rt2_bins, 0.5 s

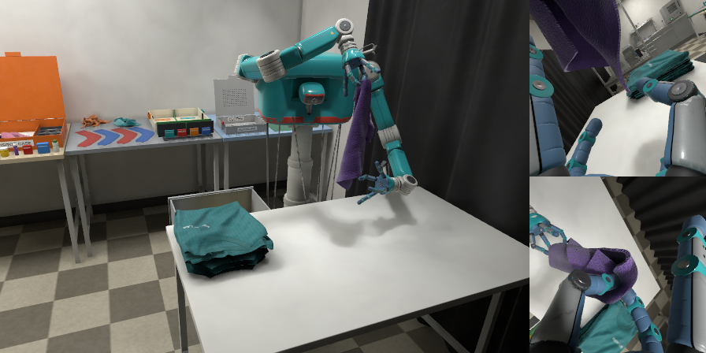R 444 82 1394, 59 19 -79, 43 -89 11, 3, tips 0 -7 119, 83 0 119, 0 10 120, -75 0 122. L 438 158 1003, 23 -96 17, -96 -20 18, 56, tips 0 35 123, 94 0 111, 0 -35 123, -93 0 112. Base. Camera 1773 -472 1615, -91 15 -39, 15 99 3

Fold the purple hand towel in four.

0 128 128 128 128 128 128 255 128 128 128 128 128 128 128 128 128 128 128 128 136 95 128 124 131 127 141 128 128 128 128 128 128 128 128 128 128 128 128 128 128 128
